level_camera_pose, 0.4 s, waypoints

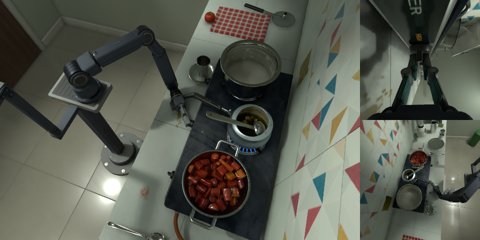R -22 1035 511, 33 3 -94, -1 -100 -3, 9. Camera 1093, -5 89 45, 100 6 0
R494759378533503406499400497009

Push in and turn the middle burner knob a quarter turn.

R494758377534502406499400497028
